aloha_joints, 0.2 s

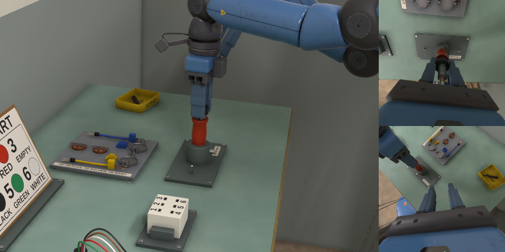R joints 49 2 125 37 -112 123, 411 -402 211, 52 26 -82, 46 -89 0, 32. L joints -47 47 46 0 -93 -166, 491 -235 131, -1 0 -100, -56 -83 1, 31. Torso joints 728. Base. Camera 816 876 593, -24 -88 -40, -97 24 5
[-0.828, 0.828, 0.797, 0.008, -1.631, -2.901, 0.33, 0.848, 0.038, 2.183, 0.650, -1.959, 2.155, 0.35, 0.728, 0.000, 0.000, 0.000]

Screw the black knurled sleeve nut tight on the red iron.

[-0.832, 0.827, 0.798, -0.004, -1.632, -2.889, 0.45, 0.848, 0.038, 2.183, 0.650, -1.959, 2.155, 0.35, 0.728, 0.000, 0.000, 0.000]
